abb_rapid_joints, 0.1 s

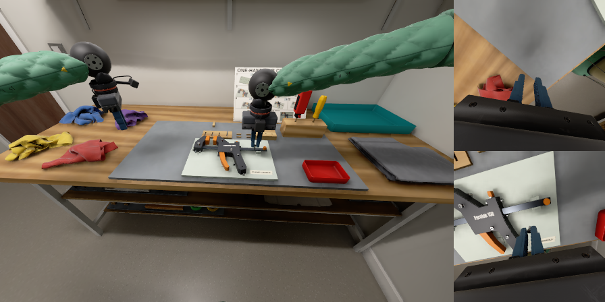R joints 124 36 -117 123 -70 71 77, 613 -75 98, 1 0 -100, 0 -100 0, 8. L joints 114 73 -99 119 -78 98 -14, 624 420 155, 0 0 -100, -87 -50 0, 21. Torso joints 484. Base. Head 3 39. Camera 146 7 434, 78 4 -63, 5 -100 0
T_ROB_R: MoveAbsJ [124.2,36.0,-117.3,122.6,-69.9,71.3,76.9], vmax, fine, tool0;
T_ROB_R: g_MoveTo 8.1;
T_ROB_L: MoveAbsJ [113.6,73.1,-98.8,119.1,-77.8,98.5,-13.6], vmax, fine, tool0;
T_ROB_L: g_MoveTo 20.6;
Set_torso [484.0];
Set_base [0.0,0.0,0.0];
Set_head [3.1,38.5];

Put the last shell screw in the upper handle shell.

T_ROB_R: MoveAbsJ [125.2,33.7,-115.7,126.7,-69.0,70.0,82.9], vmax, fine, tool0;
T_ROB_R: g_MoveTo 0.0;
